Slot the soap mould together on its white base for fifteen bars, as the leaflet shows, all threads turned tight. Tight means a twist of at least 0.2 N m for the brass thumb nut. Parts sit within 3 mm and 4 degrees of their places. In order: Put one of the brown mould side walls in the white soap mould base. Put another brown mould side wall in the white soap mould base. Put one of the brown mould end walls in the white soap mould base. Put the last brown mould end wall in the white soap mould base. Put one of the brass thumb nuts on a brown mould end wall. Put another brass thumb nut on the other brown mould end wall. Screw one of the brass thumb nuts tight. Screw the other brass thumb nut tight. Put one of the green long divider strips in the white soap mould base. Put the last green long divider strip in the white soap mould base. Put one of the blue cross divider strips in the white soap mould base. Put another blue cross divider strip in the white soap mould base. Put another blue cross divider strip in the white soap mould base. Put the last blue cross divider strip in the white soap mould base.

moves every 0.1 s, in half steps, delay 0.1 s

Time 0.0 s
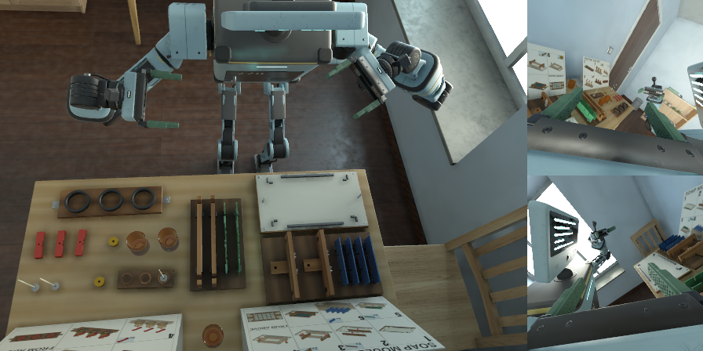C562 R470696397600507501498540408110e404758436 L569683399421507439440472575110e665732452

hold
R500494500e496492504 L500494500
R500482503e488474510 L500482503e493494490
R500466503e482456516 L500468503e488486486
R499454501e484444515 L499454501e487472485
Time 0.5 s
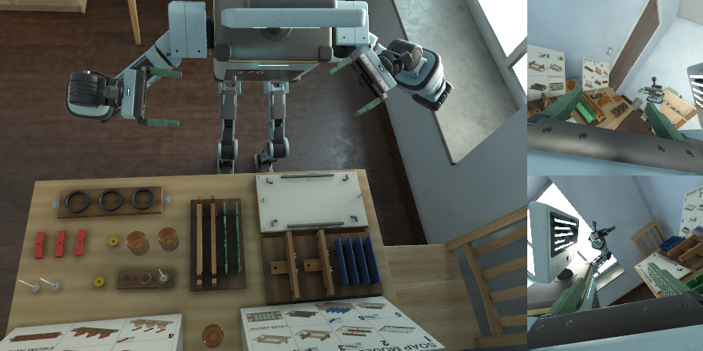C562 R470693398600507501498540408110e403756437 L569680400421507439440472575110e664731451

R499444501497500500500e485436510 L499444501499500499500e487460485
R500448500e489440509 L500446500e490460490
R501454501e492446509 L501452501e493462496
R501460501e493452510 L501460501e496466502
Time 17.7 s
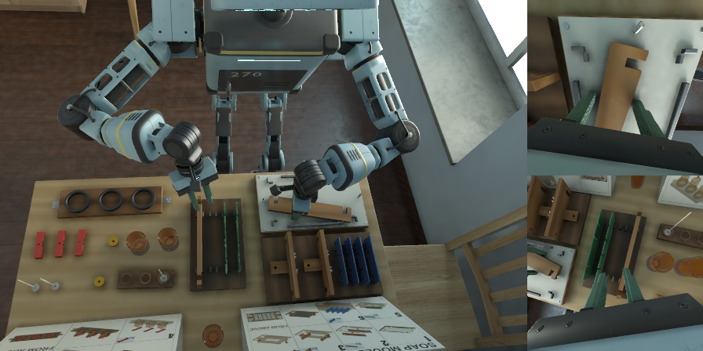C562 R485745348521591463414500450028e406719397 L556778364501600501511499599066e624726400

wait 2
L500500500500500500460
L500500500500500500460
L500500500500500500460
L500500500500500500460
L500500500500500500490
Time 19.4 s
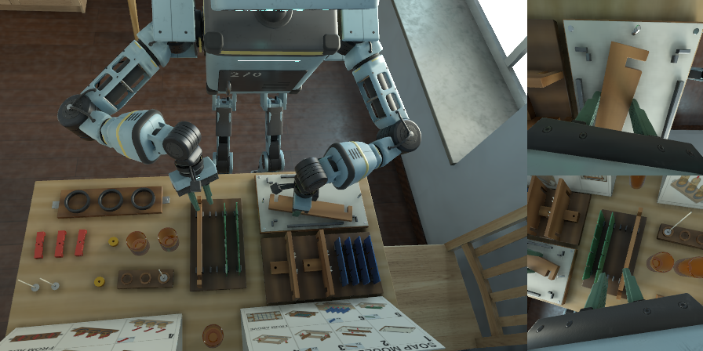C562 R485745348521591463414500450028e406719397 L556774364501600500511500599049e624724400

L497442500508482500500e495458482
L494466500513472498500e491462481
L493478499515466498500e490472485
L493480499516466501500e492472488
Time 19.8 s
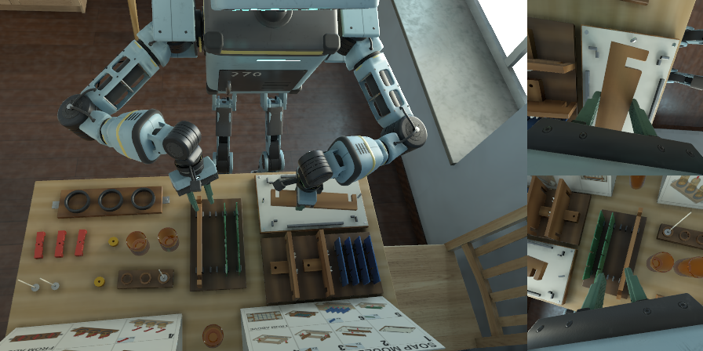C562 R485745348521591463414500450034e406719397 L556762364501600506498494600049e623716396

L491476497514466502500e493476490
L490480496514466502500e490488493
L487482496514466502500
L487482496513466504500
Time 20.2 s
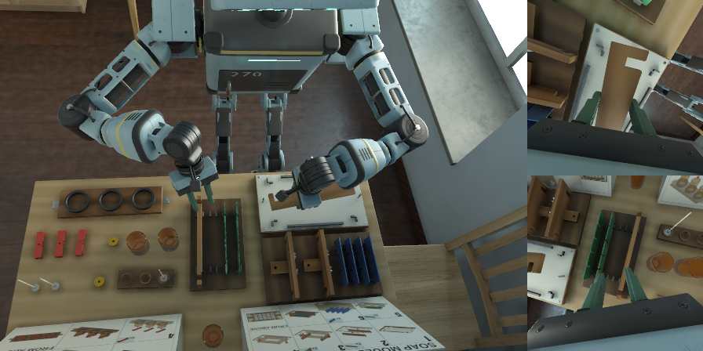C562 R485745348521590463414500450034e406718397 L554757364497599517472483595049e621712394

L487482493513466504500
L486482492513466507500
L484482494513466507500
L484482494513466507500
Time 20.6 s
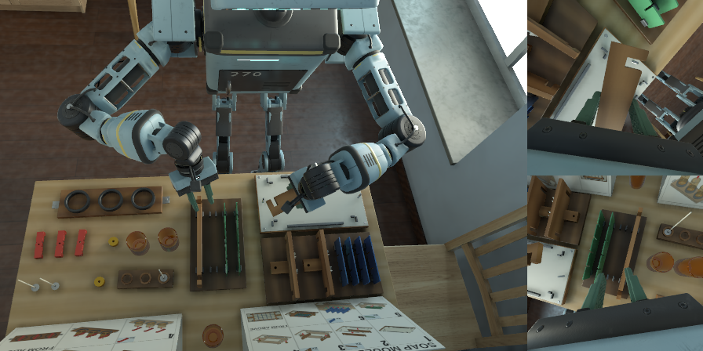C562 R485745348521591463414500450034e406718397 L551753362488596524450473582049e620712393

L483482492512466508500
L481484491510466510500
L483484489510466510500
L483484489510466510500
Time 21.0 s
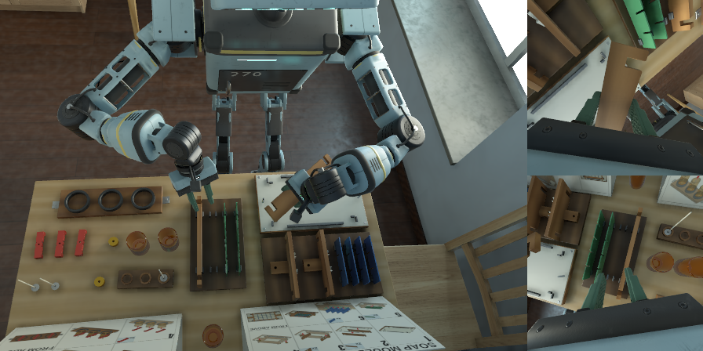C562 R485745348521591463414500450034e406718397 L547750361475593528432462563049e619713393

L481484488509466511500
L481484488508466512500
L481486488508466512500
R503498503501500499500 L481486488508466512500
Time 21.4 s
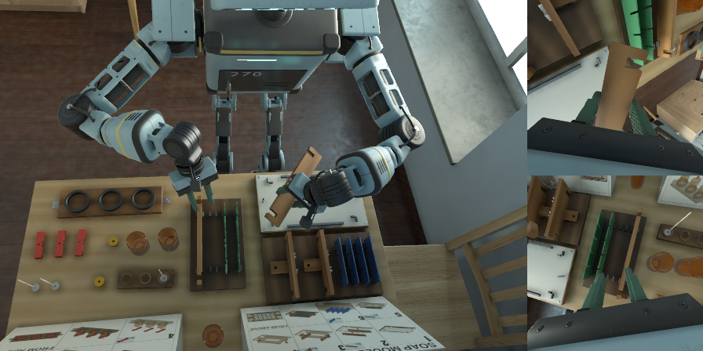C562 R485745348521591463414500450034e406718397 L543746358461588526422453541049e620714394

R515486511507506493500 L483484487506466514500
R528472520514510485500 L481484485506466514500
R535464527516514480500 L481486485503466514500
R539460528517516475500 L481486485503466514500
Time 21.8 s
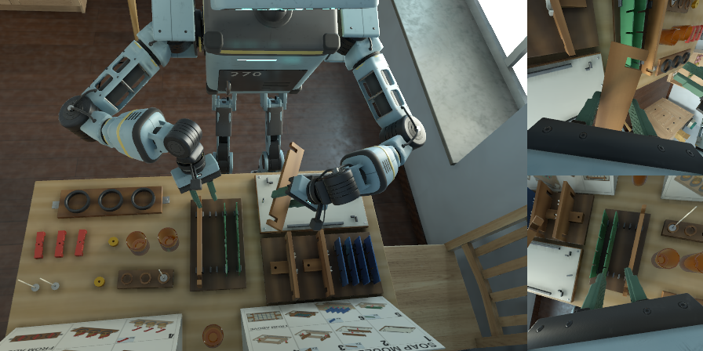C562 R488742350525591467412507453034e407718396 L538743355446582518419444517049e623717396

R541458530516516474500 L482486484503468514500
R542458531516516474500 L482484484502466515500
R544458529515516473500 L482484484501466514500
R543458527513516471500 L484486485499468513500
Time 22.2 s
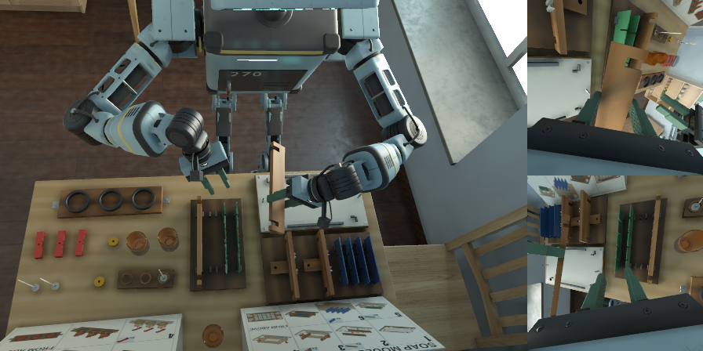C562 R497733357539588474410530467034e411719394 L534740352435576504424435496049e626719399

R546460527512516470500 L490490490500480508500
R550466522510514471500
R557482512509516470500
R560498503507516469500
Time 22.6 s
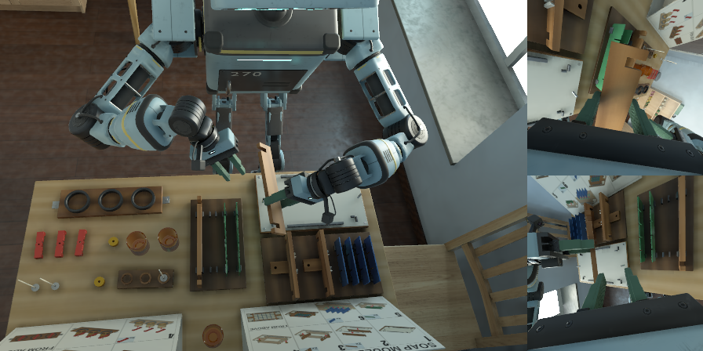C562 R508724362555580476416551481034e414721392 L532738349431572493430430484049e627721400

R552512497505514472500
R541518491502512477500 L500500500
R522514493501506487500
R507504498500502494500
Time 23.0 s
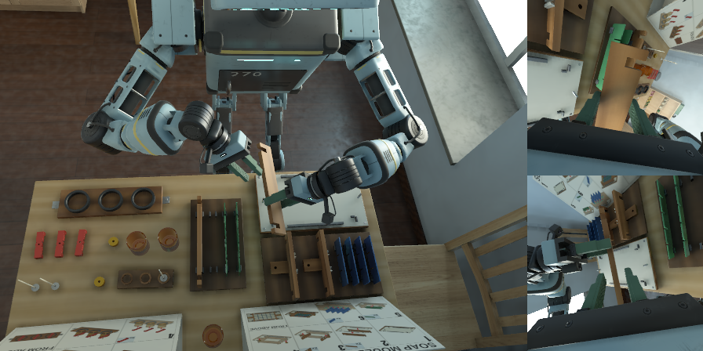C562 R519726362567569472427568491034e419729393 L532738349431572493430431484049e627721400

R500500500
hold
hold
R504504498
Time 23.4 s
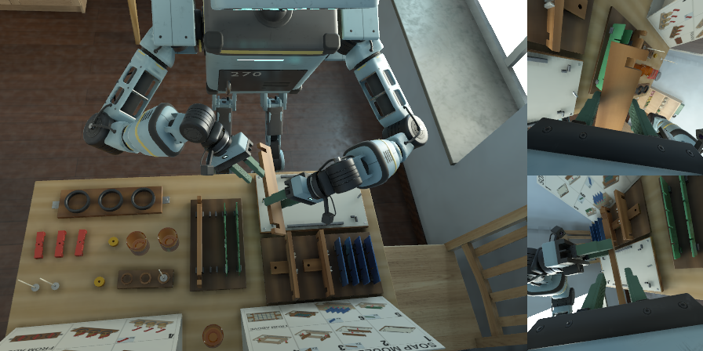C562 R520727362569567471429570492034e419731394 L532738349431572493430430484049e627721400

R508506497
R508506497
R508506497500500497500
R507508498
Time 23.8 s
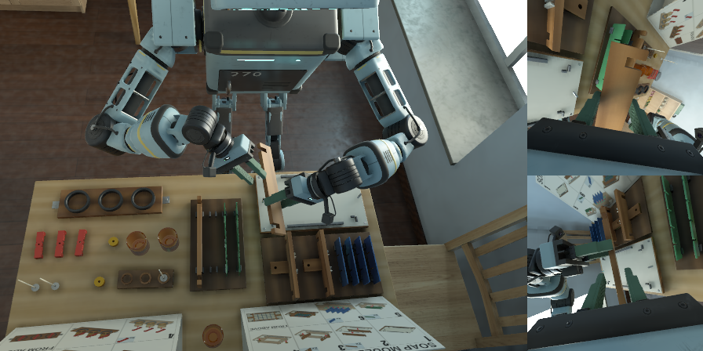C562 R522728361569567471429570492034e420731393 L532738349431572493430430484049e627721400

R507508498
R508506497
R508508497500502497500
R508508497
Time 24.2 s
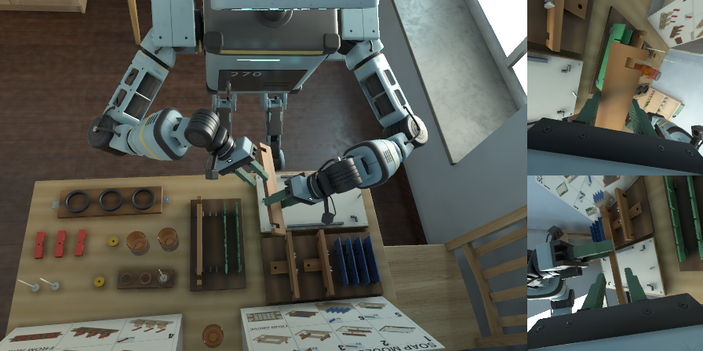C562 R523730361569566471430571492034e421733393 L532738349431572493430431484049e627721400

R508506500
R508506497
R508508497
R508508497
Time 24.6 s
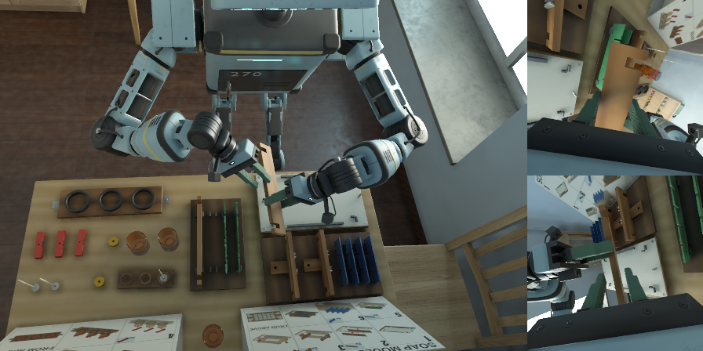C562 R525731360570565471430571492034e422734394 L532738349431572493430431484049e627721400

R508506497
R508506497
R508506497
R508508497
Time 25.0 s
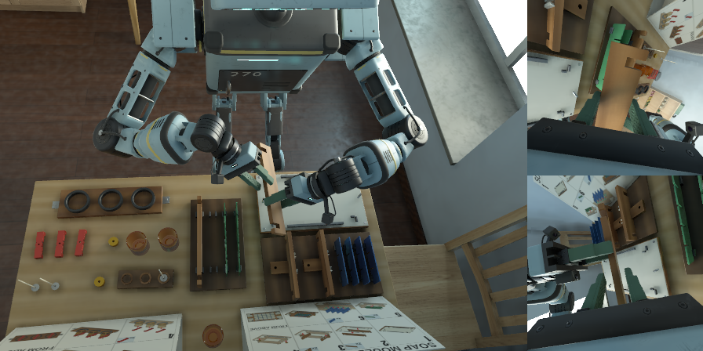C562 R527733359570565471430571492034e424735393 L532738349431572493430431484049e627721400

R508508497
R506508497
R506506497
R508506497500500497500
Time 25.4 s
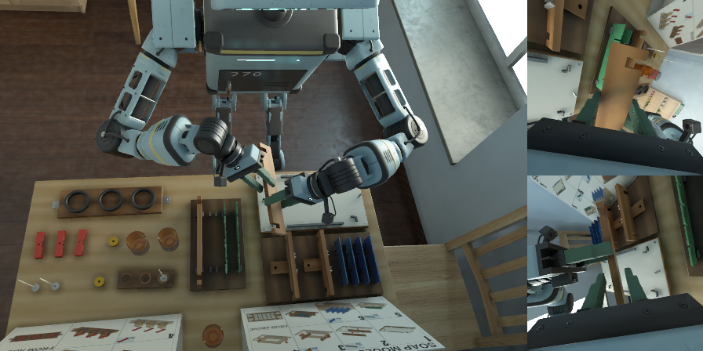C562 R528735359570565471430571492034e425736393 L532738349431572493430430484049e627721400

R508506497
R506506497500500500500
hold
hold
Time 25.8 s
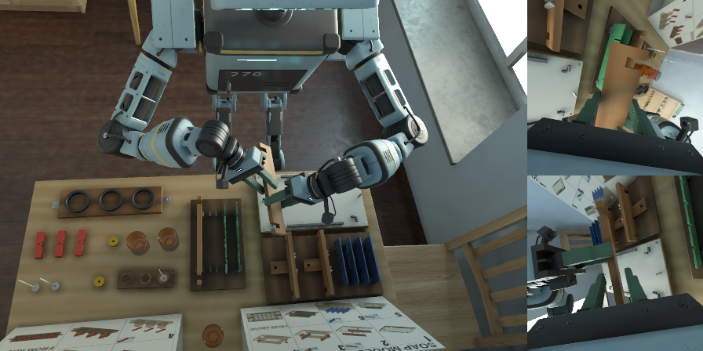C562 R530736358570565471431572492034e426737393 L532738349431572493430431484049e627721400

R501500501
hold
R500500500500500500466
hold
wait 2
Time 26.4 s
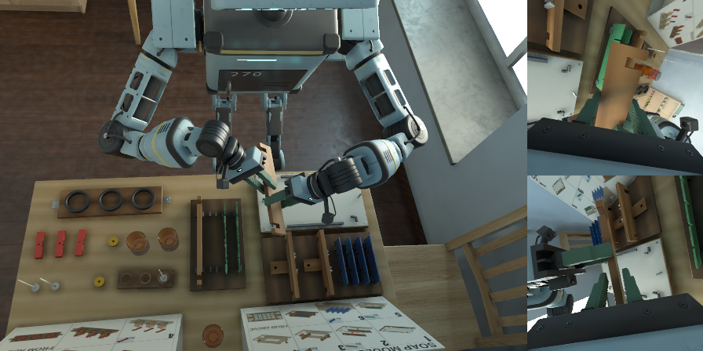C562 R530736358570565471431572492019e426737393 L532738349431572493430430484049e627721400

hold
hold
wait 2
L500500500499500501517
hold
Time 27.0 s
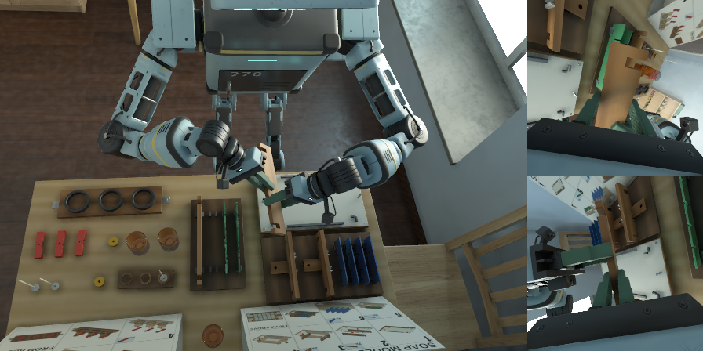C562 R530736358570565471430571492011e426737393 L532738349431572493430431484050e627721400

hold
hold
L506494500
L520480502
L537466504
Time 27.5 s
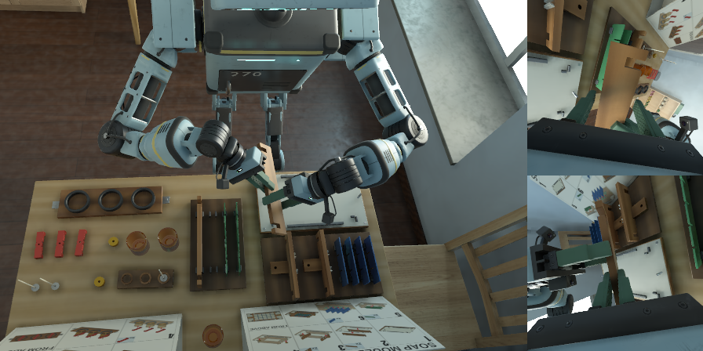C562 R530736358570565471431572492011e426737393 L533738349430571493430430485066e628721400

L555454505
L570456507
L580472508
L577490508
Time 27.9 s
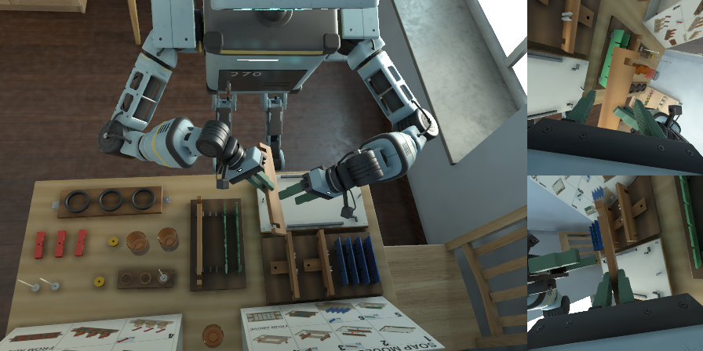C562 R530736358570565471431572492011e426737393 L544729350430571493430430485066e635717404

L560498506
L537498504
L517500502
hold
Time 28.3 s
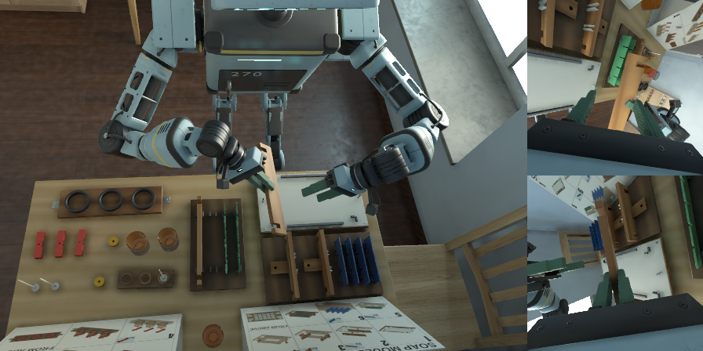C562 R530736358570565471431572492011e426737393 L557728352430571493430430485066e643716410

hold
R513504501500488506500 L521508495497504492500
R527510500499474513500 L546514488492508482500
R534512499496468516500 L567520483488510475500
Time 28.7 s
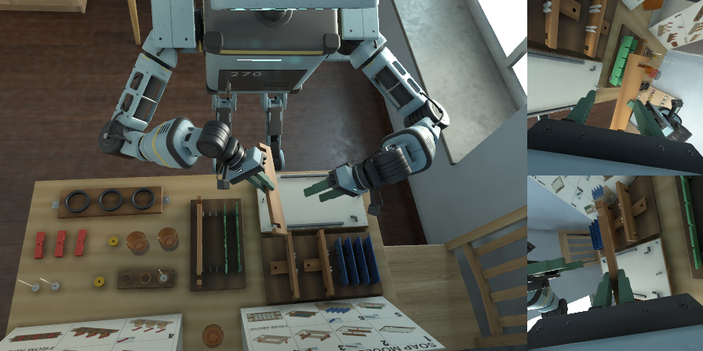C562 R531736358570566473430571490011e427737392 L559728352432573493428432486066e643715411

R533514500496468516500 L577524482486512471500
R530514500494468516500 L580524481486512471500
R530512497494468516500 L580522481483512471500
R530512497492468514500 L580524481482512472500
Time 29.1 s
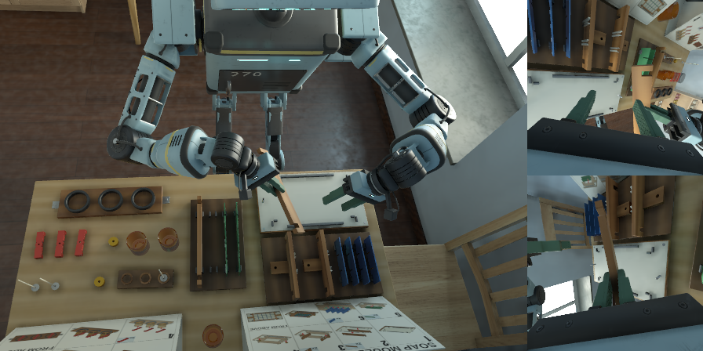C562 R538740358566574488426561470011e436732386 L575733348447584491415447499066e646712413

R531512499491468513500 L581522480481512474500
R531512499491468513500 L581520480481512474500
R531512496489468515500 L581520480479512472500
R531512496488468513500 L580522479478512474500
